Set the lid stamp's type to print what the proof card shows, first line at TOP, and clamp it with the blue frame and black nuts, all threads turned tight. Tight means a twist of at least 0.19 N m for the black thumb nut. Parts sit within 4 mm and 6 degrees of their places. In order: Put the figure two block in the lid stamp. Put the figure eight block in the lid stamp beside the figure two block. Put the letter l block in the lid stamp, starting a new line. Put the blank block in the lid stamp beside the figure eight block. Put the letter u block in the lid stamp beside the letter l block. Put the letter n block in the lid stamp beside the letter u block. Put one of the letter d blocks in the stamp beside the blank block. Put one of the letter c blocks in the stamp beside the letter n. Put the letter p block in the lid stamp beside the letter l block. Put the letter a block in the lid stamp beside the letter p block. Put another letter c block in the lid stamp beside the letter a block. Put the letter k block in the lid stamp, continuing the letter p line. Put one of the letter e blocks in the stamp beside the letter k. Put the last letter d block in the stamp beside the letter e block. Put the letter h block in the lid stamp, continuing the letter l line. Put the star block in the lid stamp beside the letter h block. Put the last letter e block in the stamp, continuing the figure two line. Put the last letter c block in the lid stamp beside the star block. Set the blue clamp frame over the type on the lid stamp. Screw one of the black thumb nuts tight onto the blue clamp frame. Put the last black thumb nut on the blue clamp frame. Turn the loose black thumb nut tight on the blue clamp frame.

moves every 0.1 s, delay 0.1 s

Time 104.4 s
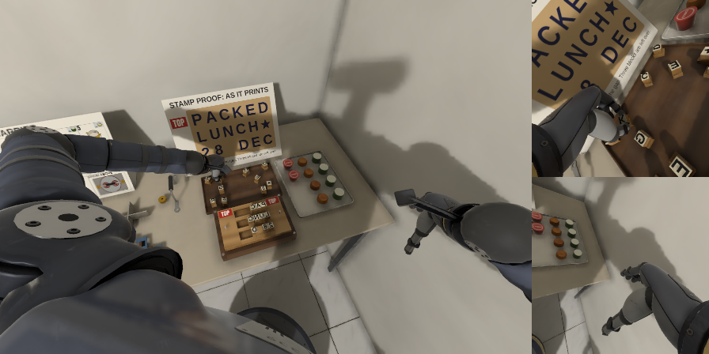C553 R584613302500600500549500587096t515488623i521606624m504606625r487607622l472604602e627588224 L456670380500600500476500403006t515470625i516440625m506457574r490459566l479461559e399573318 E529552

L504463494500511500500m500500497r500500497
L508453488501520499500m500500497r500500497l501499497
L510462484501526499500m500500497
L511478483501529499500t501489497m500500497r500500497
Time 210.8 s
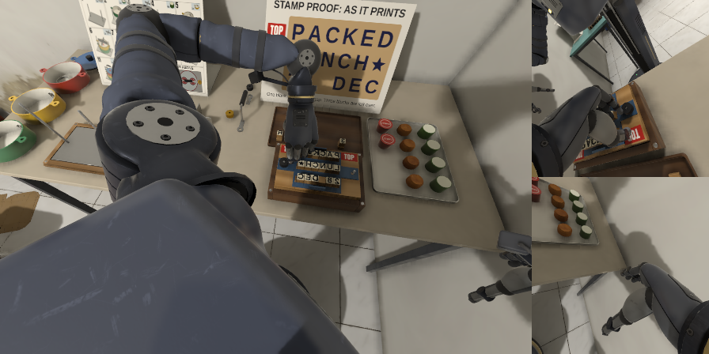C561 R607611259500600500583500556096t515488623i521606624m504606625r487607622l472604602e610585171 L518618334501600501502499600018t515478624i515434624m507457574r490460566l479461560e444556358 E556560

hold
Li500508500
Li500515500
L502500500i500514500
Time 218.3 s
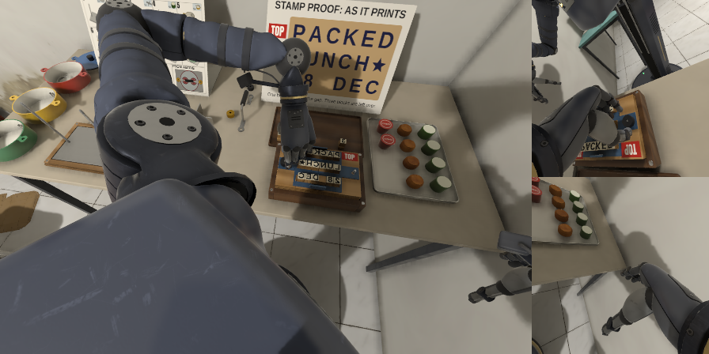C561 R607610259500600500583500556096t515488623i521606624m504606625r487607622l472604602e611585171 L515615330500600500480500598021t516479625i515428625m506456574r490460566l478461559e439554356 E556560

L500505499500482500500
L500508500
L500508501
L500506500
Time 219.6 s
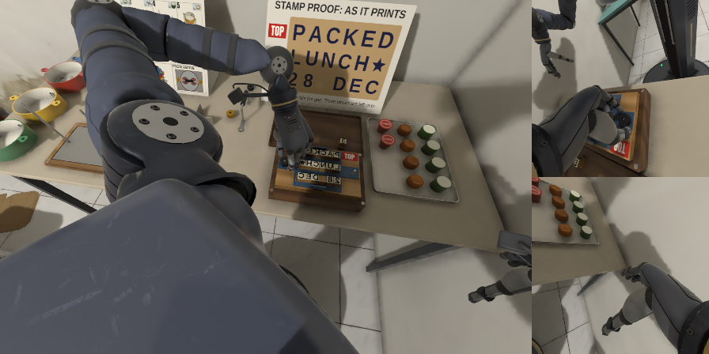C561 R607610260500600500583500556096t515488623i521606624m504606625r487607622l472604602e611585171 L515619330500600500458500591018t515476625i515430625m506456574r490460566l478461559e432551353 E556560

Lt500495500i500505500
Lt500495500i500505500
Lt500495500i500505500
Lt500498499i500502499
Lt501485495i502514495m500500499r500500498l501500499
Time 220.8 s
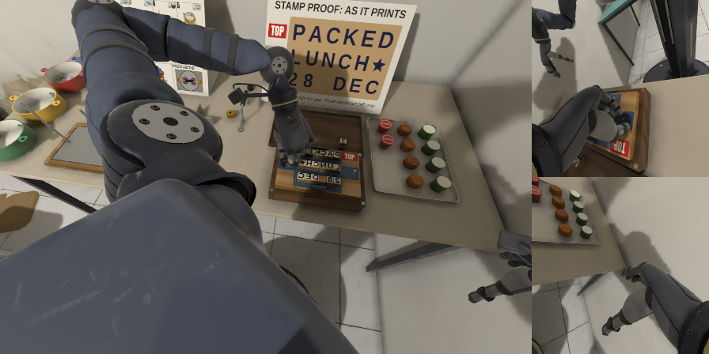C561 R607610259500600500583500556096t515488623i521606624m504606625r487607622l472604602e611585171 L515619330500600500458500591008t515469624i515437625m506456569r490460561l479460555e433551353 E556560

L500499500500503499500m500500497r500499497l500500498
L499499500500516500500
L499499499500528500500m500500497
L500500500500522500500m500500497r499499499l500499499
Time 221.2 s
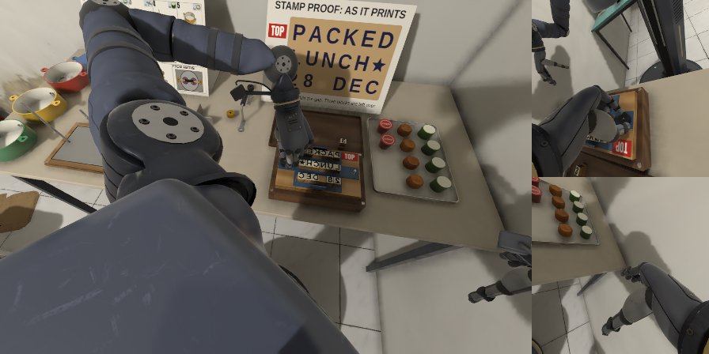C561 R607610260500600500583500556096t515488623i521606624m504606625r487607622l472604602e611585171 L515619330500600500472500596008t518469624i515437625m506456566r491459558l479460552e434552354 E556560

L499499500500509500500
Lt497466484m500499498r499499499
L498499499500501501500
Lt496466484i507535482r500499499l500499499
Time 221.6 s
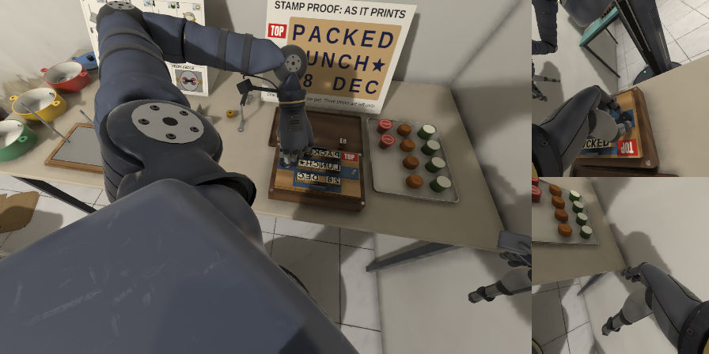C561 R607610260500600500583500556096t515488623i521606624m504606625r487607622l472604602e611585171 L515619330501600500486500599007t521468624i515436625m506455563r490459557l479459552e439555356 E556560

hold
L498499500500503500500
L499500500500517500500
L500500499501529500500t494466484r500499499e525510510
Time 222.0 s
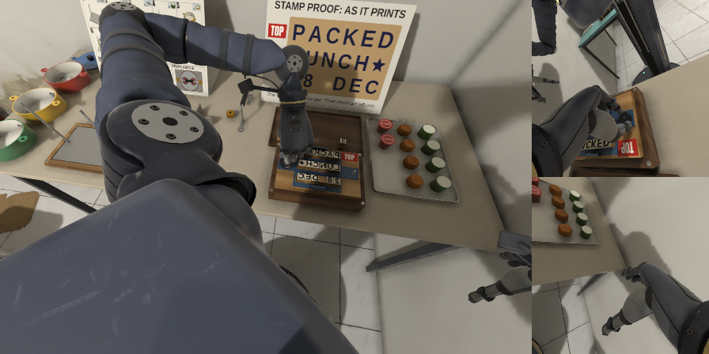C561 R607610260500600500583500556096t515488623i521606624m504606625r487607622l472604602e611585171 L515619330501600500490500599008t521468624i515436625m506455562r490458556l478458551e439555356 E556560

L500499500501523501500
L499499500500510501500
Lt488466484i507536482
hold
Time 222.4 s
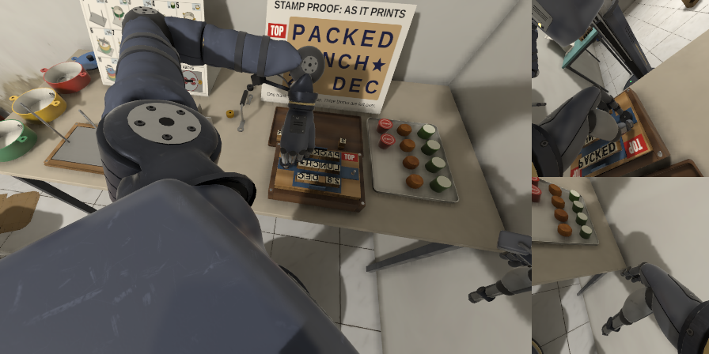C561 R607611259500600500583500556096t515488623i521606624m504606625r487607622l472604602e610585171 L516619330501600500515500599007t525468624i515436625m506455562r490457556l478458551e446558359 E556560

Lt495474489i506528487
L496500500t497491497i502510497
L494500501t507502500i500499500
Lt506503500i500498500
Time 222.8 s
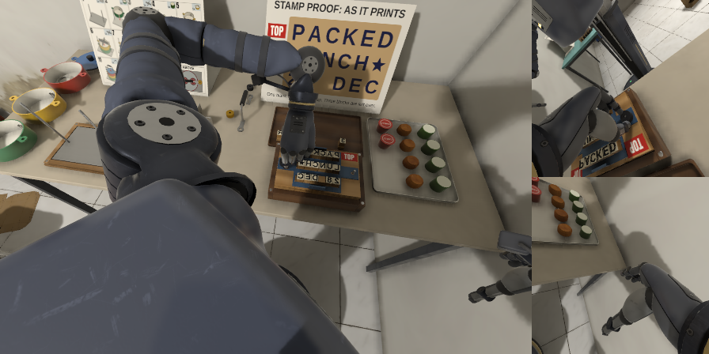C561 R607611260500600500583500556096t515488623i521606624m504606625r487607622l472604602e610585171 L516619330501600500516500599007t519468624i515436625m506455562r490457556l478458551e446558359 E556560

Lt505504500i500497500
Lt503504500i500497500
L499500500t497508501i501494500m500501505r500502504l500501504
Lt494506501i500495500m500502507r500501503l500501503
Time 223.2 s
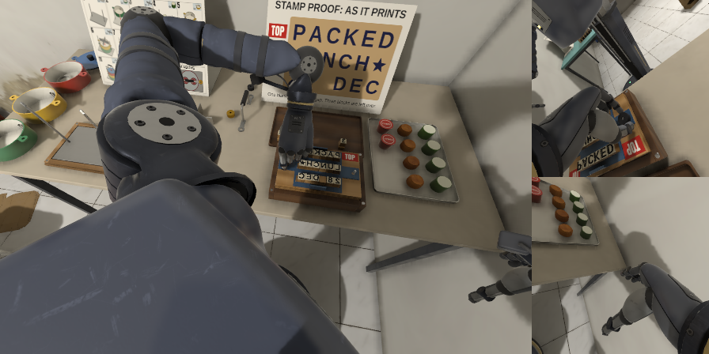C561 R608610260500600500583500556096t515488623i521606624m504606625r487607622l472604602e611585171 L515619330500600500516500599015t524473624i515431625m506455562r490457556l478458551e447558359 E556560

Lt493504500i500499500m500501508r500502507l501502506
L500497500t495501500m500500506r500501504l500500503
L500490500t497500500m500500505l500500503
L499483503500498500500t498500500m500500502r500500502l500500502
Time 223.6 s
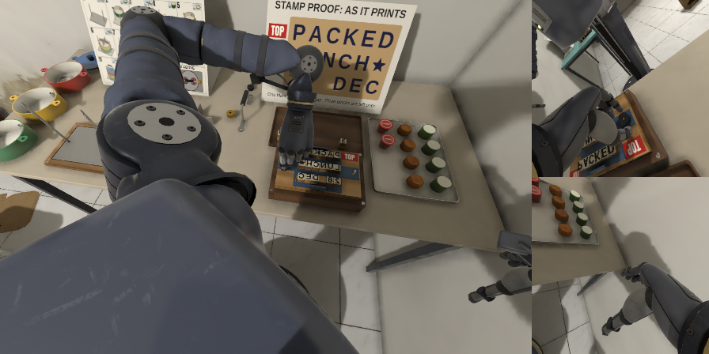C561 R607610260500600500583500556096t515488623i521606624m504606625r487607622l472604602e611585171 L515618330500600500516500599020t517478624i515428626m507457571r490460562l478460556e446558359 E556560

L495479509500492500500m500500502r500500502
L489481520500483500500r500500502
L480489535500471500500r500500502l501500501
L474496547500462500500r500500502
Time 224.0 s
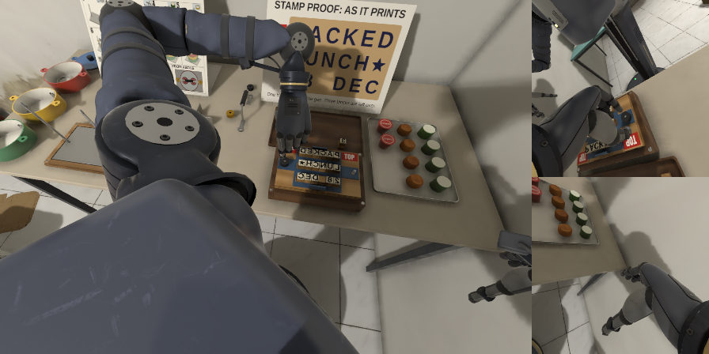C561 R607610260500600500583500556096t515488623i521606624m504606625r487607622l472604602e611585171 L512610336500600500498500600020t516478624i515429626m507457574r490460564l478460558e440554357 E556560

L472499551500459500500
L473500551500458500500l500501501e465483474
L473500551500458500500e472487476
L473500551500459500500e475490477
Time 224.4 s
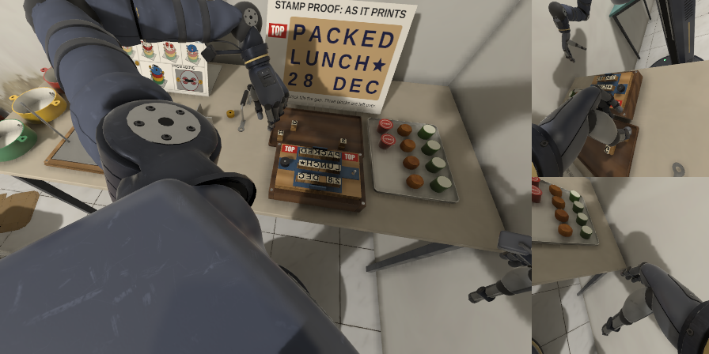C561 R607610259500600500583500556096t515488623i521606624m504606625r487607622l472604602e611585171 L500609358500600499440500580020t515478624i515429626m507457574r490460566l479461559e423545346 E556560

L473500551501459500500e482489481
L475500551501458500500e486490484
L478500552500458500500e491495490
L483500554500459500500e496495495
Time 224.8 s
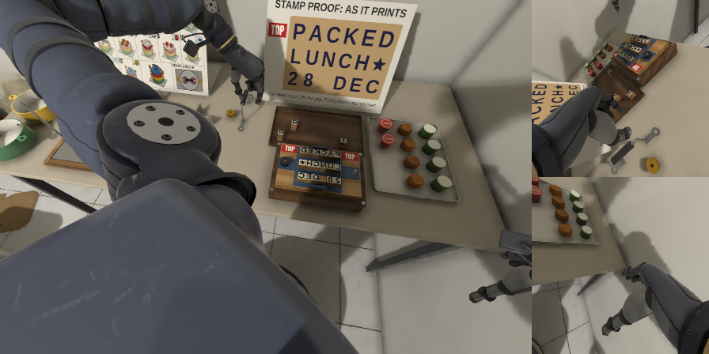C561 R607610260500600500583500556096t515488623i521606624m504606625r487607622l472604602e611585171 L489609380500600499405500530020t515478624i515429626m507457574r490460566l479461560e415541337 E556560

L488500556501459500500e502497502
L494501556501459501500
L502501557501458501500
L508508555500460500500
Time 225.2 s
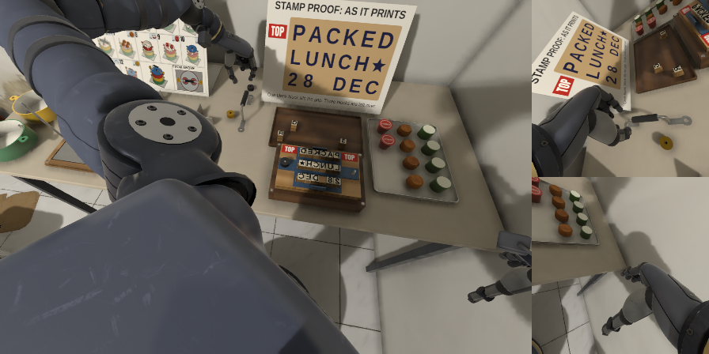C561 R607611260500600500583500556096t515488623i521606624m504606625r487607622l472604602e611586171 L484610405500600499405500469020t515478624i515429626m507457574r490460566l479461560e415540338 E556560

L511522550501463500500
L511535540501470500500
L508539524501482500500
L505533510501492500500
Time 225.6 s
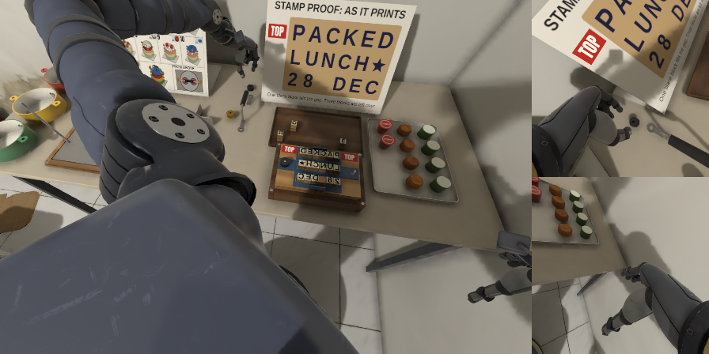C561 R607611259500600500583500556096t515488623i521606624m504606625r487607622l472604602e611586171 L487620424501600499431500427020t515478624i515429626m507457574r490460566l479461560e424544346 E556560

L502519502
L501506499
hold
hold
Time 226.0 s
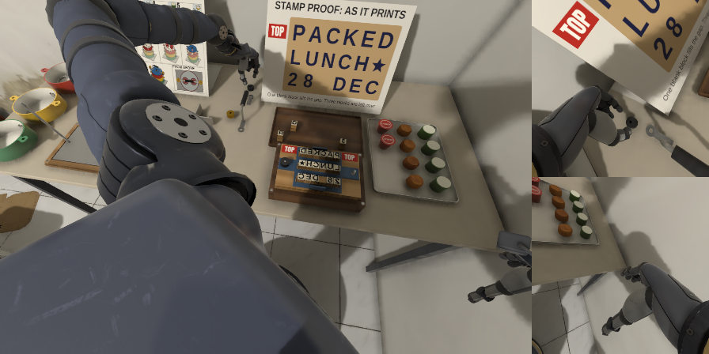C561 R607611260500600500583500556096t515488623i521606624m504606625r487607622l472604602e611586171 L487627426501600500434500425020t515478624i515429626m507457574r490460566l479461560e428547349 E556560

hold
hold
L501500500
hold
L501500500
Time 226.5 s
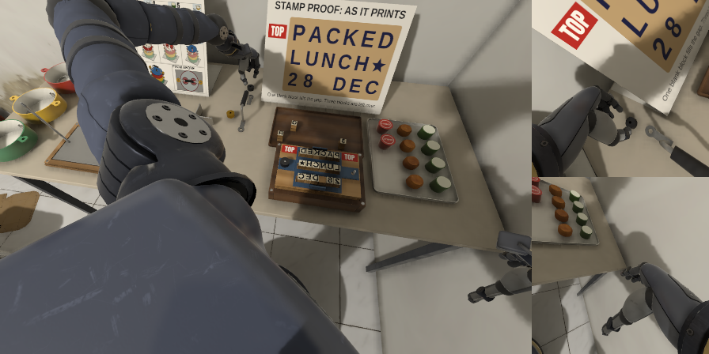C561 R607611260500600500583500556096t515488623i521606624m504606625r487607622l472604602e611586171 L488627426500600500434500425020t515478624i515429626m507457574r490460566l479461560e428547349 E556560

hold
hold
L500508499
L499515499
L499517499
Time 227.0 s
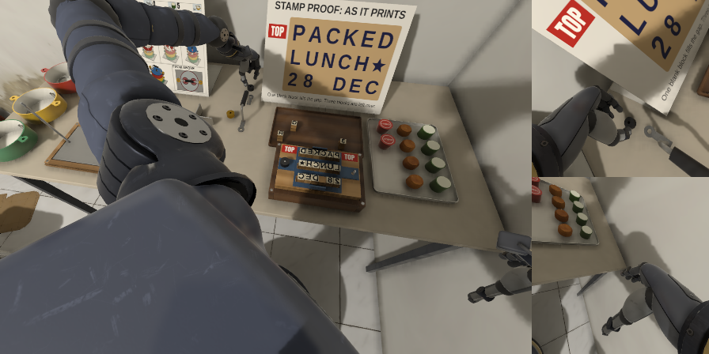C561 R607611260500600500583500556096t515488623i521606624m504606625r487607622l472604602e611586171 L488629425500600500434500425020t515478624i515429626m507457574r490460566l479461560e428547350 E556560

L500514500500499500500
L500510499
L500505500
L500502500
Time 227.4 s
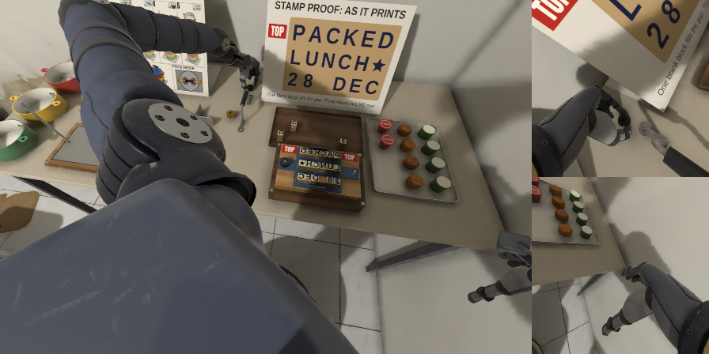C561 R607611260500600500583500556096t515488623i521606624m504606625r487607622l472604602e611586171 L487634425500600500435500424020t515478624i515429626m507457574r490460566l479461560e430549351 E556560

hold
Lt500496500i500505500
Lt500495500
Li500506500
Lt499495500i500506500
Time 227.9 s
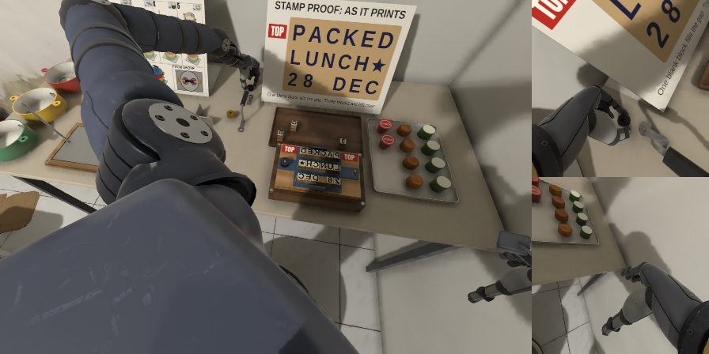C561 R607611260500600500583500556096t515488623i521606624m504606625r487607622l472604602e611586171 L488635425500600500435500424016t515475624i515431626m507457574r490460566l479461560e430550351 E556560

Li500506500
Lt499500500i500503500
Lt501496499i501506498r500500499l500500499
Lt502491498i502510497m500500497r500500497l501500498
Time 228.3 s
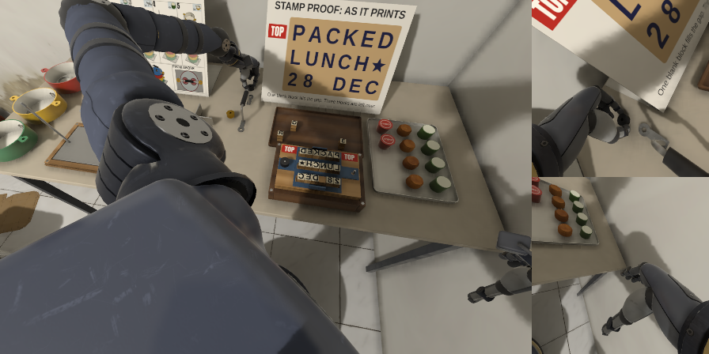C561 R607611260500600500583500556096t515488623i521606624m504606625r487607622l472604602e611586171 L488634425501600500435501424012t514473625i515434626m507457574r490460566l479461560e430549351 E556560

Lt502487496i502512496l501500497
Lt501489497i501509497m500500497r500500497
Lt502491498i501508498m500500497r500500497l501500497
Lt501495499i500504499m500500497r500500497
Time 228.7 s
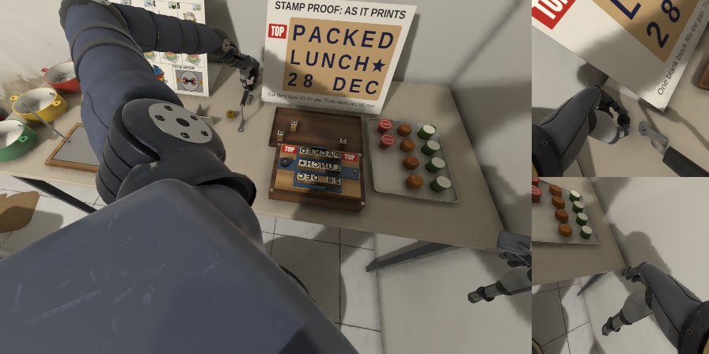C561 R607611260500600500583500556096t515488623i521606624m504606625r487607622l472604602e611586171 L488635425500600500435500424010t515472624i515436625m507457571r490460563l479461557e430549351 E556560

Lm500500497r500500497l500500498
L500499500m500500497r500499498l500499499
L500491500
L500479500
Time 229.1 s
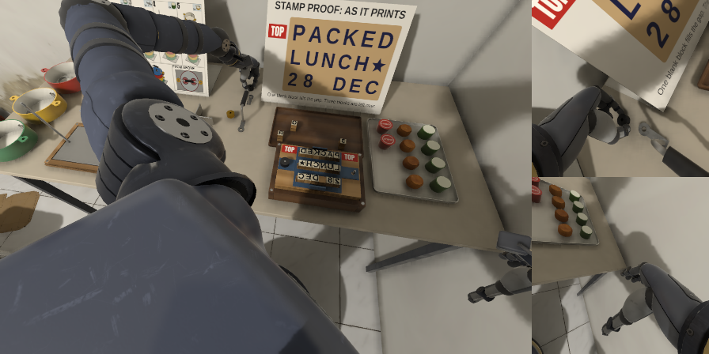C561 R607611260500600500583500556096t515488623i521606624m504606625r487607622l472604602e611586171 L487635425500600500435500424011t515472624i515436625m507456568r490460560l479461554e430549351 E556560

L501459499500501500500
L503442496500502500500
L505435492500503500500
L509438485500506500500
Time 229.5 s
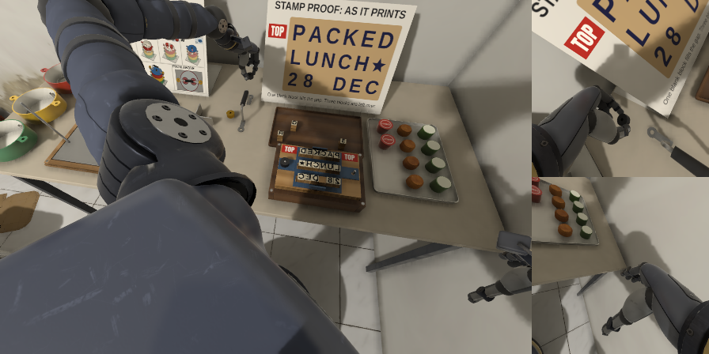C561 R607611259500600500583500556096t515488623i521606624m504606625r487607622l472604602e611586171 L488619425500600500434501425011t515472624i515436625m507456566r491459559l479460554e425544347 E556560

L518450474500510500500t501493498i501506498m500499500r499499499l500499499
L527463463499515500500t501492498i501508498m500499499
L533480454499518500500t501491498i501509498m500499498r500499498l500499498
L537493448500521500500t501490498i501510498m500499497r500499498
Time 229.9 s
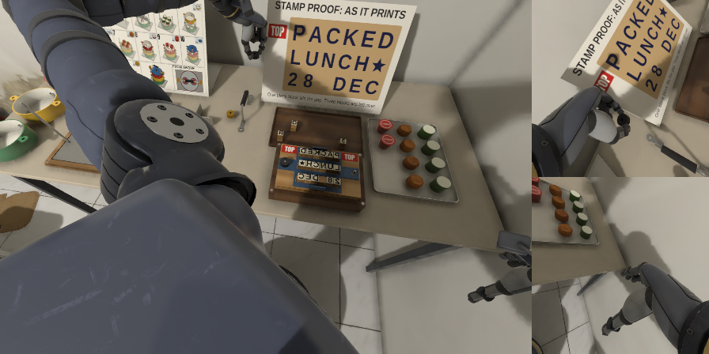C561 R607611260500600500583500556096t515488623i521606624m504606625r487607622l472604602e611586171 L495597414500600500424500435011t515472624i515436625m507456566r490459559l479459553e421540343 E556560

L538500446500521500500t501489497i501511497r500499498l500499498
L538501446499521500500i502511497e503508504
L538501446499522500500
L538500447499522499500r500499499
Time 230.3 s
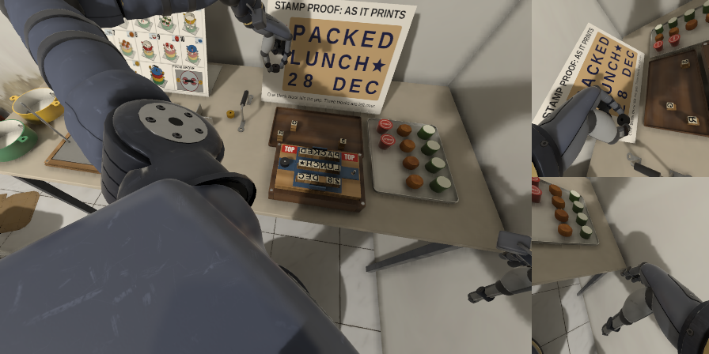C561 R607611260500600500583500556096t515488623i521606624m504606625r487607622l472604602e611586171 L511595392500600501408500461011t515471624i515436625m507455563r490458557l478458551e421540343 E556560

L538500447499521499500
L538500446499521500500t501491498i501509497
L538500446500521500500t501495499i500506498
L538500447500521500500t501496499i500504499m500501501r500501501l501501501
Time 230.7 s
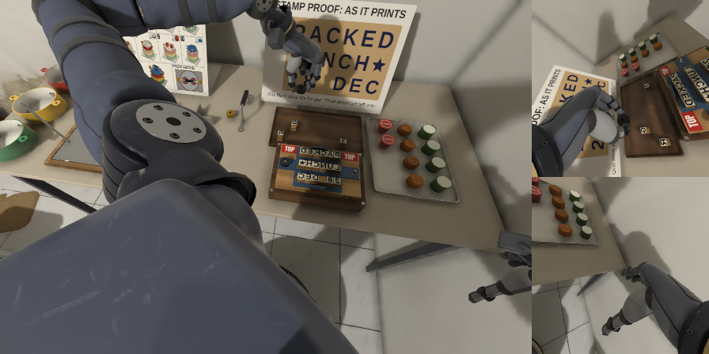C561 R607610260500600500583500556096t515488623i521606624m504606625r487607622l472604602e611585171 L528595369500600500400500493011t515471624i515436625m507455563r490457556l478458551e427545349 E556560

L538500447499521500500m500501502r500501502l501501502
L538501446499521500500m500501503r500501503
L538503447500521499500
L537508448500521499500e553524514
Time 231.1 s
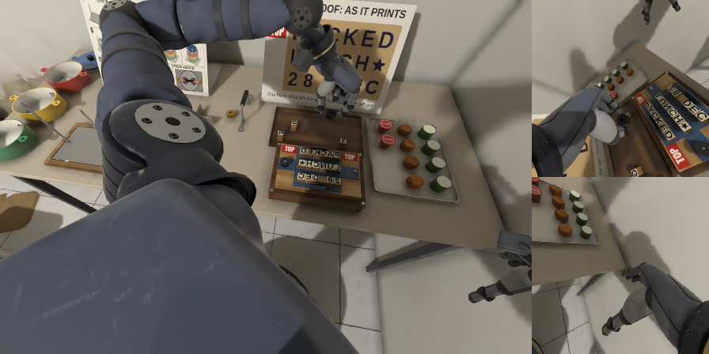C561 R607610260500600500583500556096t515488623i521606624m504606625r487607622l472604602e611585171 L544595345500600500403500524011t516472624i515435625m507456565r490458558l479459553e443556358 E556560

L532522453500518500500e548523509
L527535462500515500500e539523504
L516539476499509500500t500494499i501507498
L507534490499504499500t500493499i501508498r500500499
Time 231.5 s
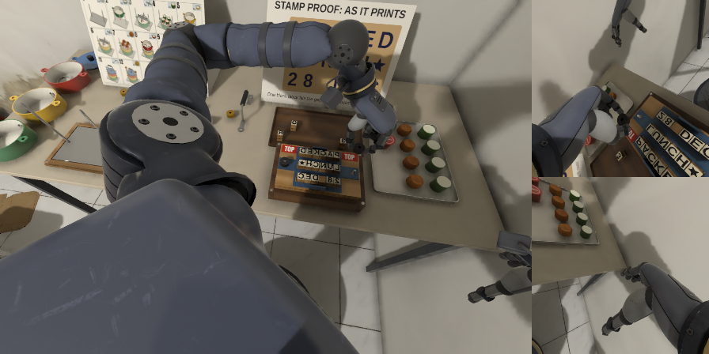C561 R607611260500600500583500556096t515488623i521606624m504606625r487607622l472604602e611586171 L558604326500600500413500550011t516472624i515435626m507456566r490458559l479459553e463566362 E556560

L501521497500501499500t500492498i501509498m499499499l500500499
Lt501495499i501505499
L500500500500500500500l500500501
Lm500501501r499500501l500500501
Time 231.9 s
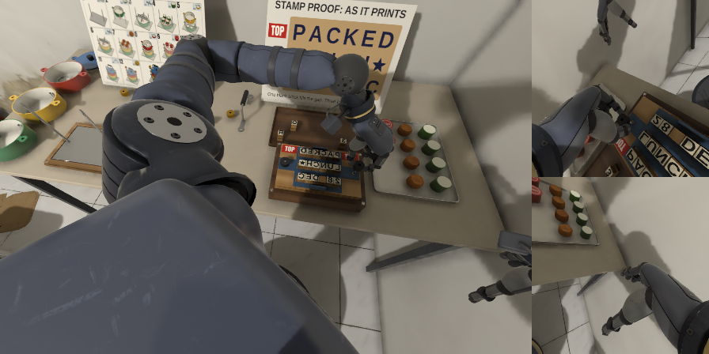C561 R607610260500600500583500556096t515488623i521606624m504606625r487607622l472604602e611585171 L560613323500600500415500553011t515472624i515436625m506455565r490458558l479459552e466570361 E556560

Lt500495499
hold
hold
hold
